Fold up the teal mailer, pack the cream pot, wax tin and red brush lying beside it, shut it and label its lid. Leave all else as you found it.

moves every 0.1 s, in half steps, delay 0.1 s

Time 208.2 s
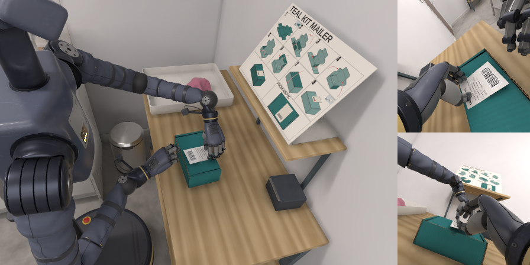C547 R492697406558547567550415516014t515532624i524561625m506561625r490540566l478539560e430694293 L527706416499600497467503594033t516477624i522428625m504429626r488428621l473426609e450664470

R511496462t500491500i500509500m500509500 L493508508t496507501
R519488422t500483500i500517500m500517500 L484492504t495507501
R523484404t500484500i500516500m500516500 L455490488t498503500m500499500
R522482402 L429494473t502497499m500500499
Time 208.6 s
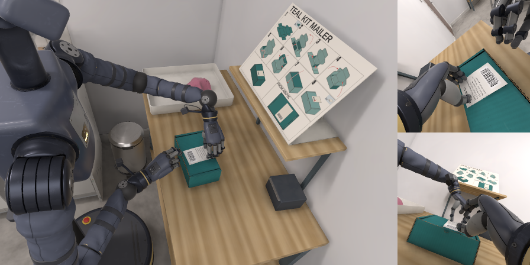C547 R495696396558547567551415516038t515521625i524573625m506573625r490540566l478539560e432689280 L525705416497600497467502594040t511483625i521428625m505428627r488428621l473426609e448665472

R518482402 L442508481t503495499m500501498
R519482404500502500500 L477518494t503496500
R524486405 L500524500
R523488413 L504522500t501499500
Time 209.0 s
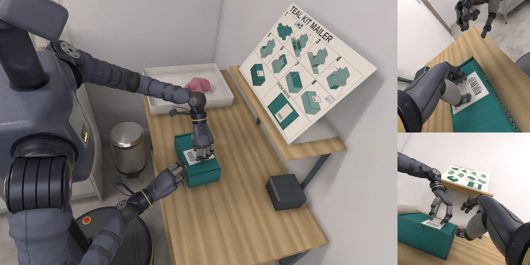C547 R499691374558547567551415516050t515514624i524579625m506579625r490540566l478539560e436676260 L516707413498600497467502594036t515479624i521428625m504429625r488428621l473426609e443667474

R514492445 L501522502
R507498483 L498520501
L496506502t500492499i499503500m500501500
R505502504 L488490499t500486498i499506499m500502500
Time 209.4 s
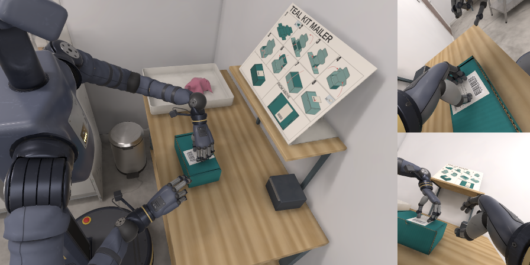C547 R501690364558547567551415515050t515514624i524579625m506579625r490540566l478539560e438670255 L516707413498600498466501594036t516480624i521428625m504429625r488428621l473426609e443667474

L467486488t501483496i499508498m500504499
L448490480t499505501i500497501m500498501
L458506486
L485518497i501495501
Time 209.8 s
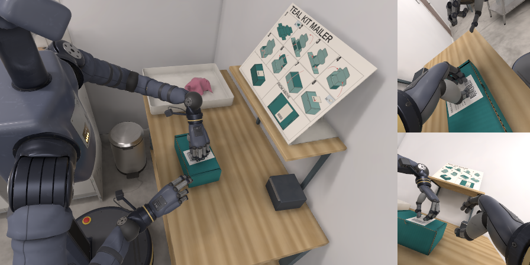C547 R502690365558547567551415515050t515514624i524579625m506579625r490540566l478539560e438670255 L508705410497600498467501594025t515471623i521432625m504430625r488428621l473426609e438668476

L501524502e496500502
L503522501
L499522503
L499518503m499499500
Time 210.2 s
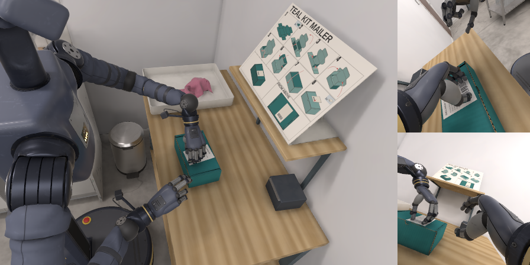C547 R501690365558547566551415515050t515514624i524579625m506579625r490540566l478539560e438670255 L508707410498600497467502594034t515478624i521429625m505429625r488428621l473426609e438667477

L501498502
L499472507
L494442526
L484426550
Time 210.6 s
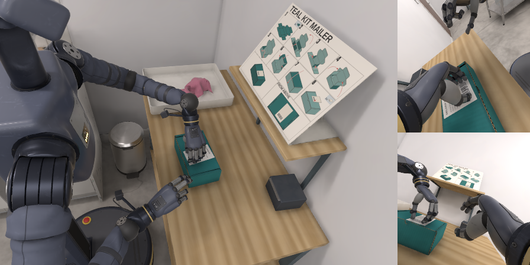C547 R502690365558547566551415515050t515514624i524579625m506579625r490540566l478539560e438671255 L507703411497600498467501594034t515478625i521429625m504428625r488428621l473426609e438665479

L473440573
L470460591
L471472597
L471472597
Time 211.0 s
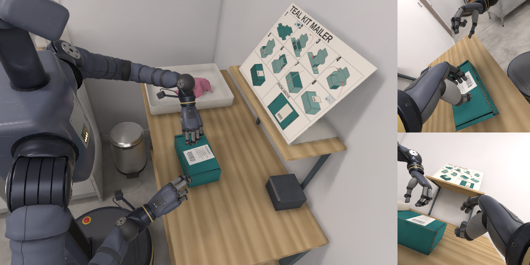C547 R502690365558547567551415515050t515514624i524579625m506579625r490540566l478539560e438670255 L502692428498600498467502594034t515478625i521429625m504428625r488428621l473426609e428658490

L468472597
L471474590
L483484557
L494496519
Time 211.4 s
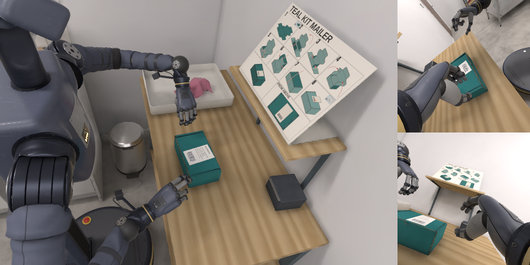C547 R502690365558547567551415515050t515514624i524579625m506579625r490540566l478539560e438670255 L495686447498600497467502594034t515478625i521429625m504428625r488428621l473426609e418651497

L500502500
hold
hold
hold
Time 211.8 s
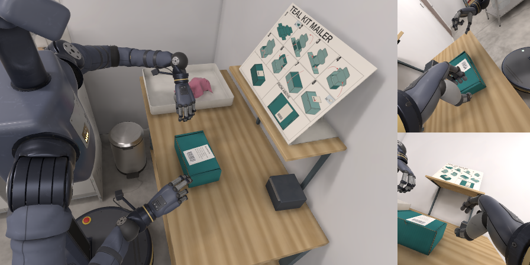C547 R502690365558547566551415515050t515514624i524579625m506579625r490540566l478539560e438670255 L495686448497600497467501594034t515478625i521429625m504428625r488428621l473426609e418651497

R497498499
R496498497 L500500500
hold
hold
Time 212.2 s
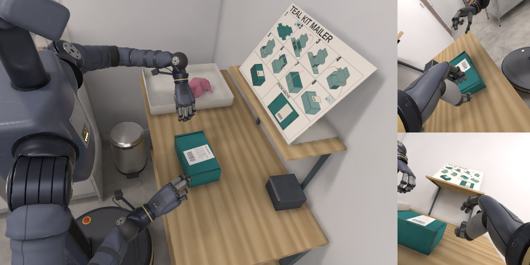C547 R501690364558547566551415515050t515514624i524579625m506579625r490540566l478539560e437670254 L495686448497600497467501594034t515478625i521429625m504428625r488428621l473426609e418651497

hold
hold
hold
hold
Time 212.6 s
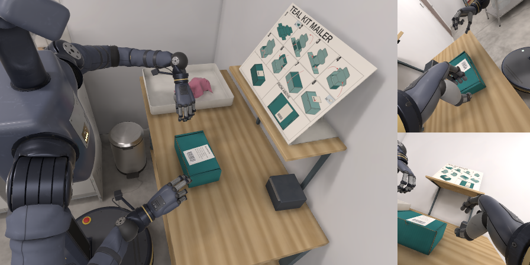C547 R501690364558547566551415515050t515514624i524579625m506579625r490540566l478539560e437670254 L495686448497600497467501594034t515478625i521429625m504428625r488428621l473426609e418651497

hold
hold
hold
hold
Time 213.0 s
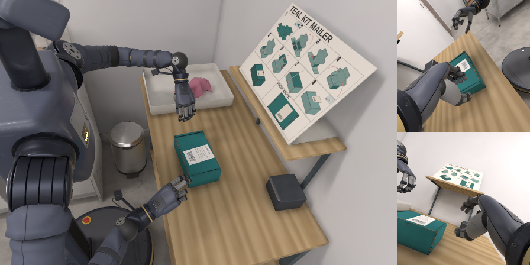C547 R501690364558547566551415515050t515514624i524579625m506579625r490540566l478539560e437670254 L495686448497600498467501594034t515478625i521429625m504428625r488428621l473426609e418651497

done
